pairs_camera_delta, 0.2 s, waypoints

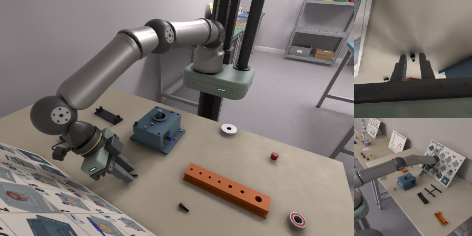R -128 144 484, 49 67 56, -11 -59 80, 23. Base. Camera 421, 4 -81 -59

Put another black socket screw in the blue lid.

position x=+0 y=+0 z=+0 grip=-23 | base forward=+0 left=+1 turn_left=+0.0
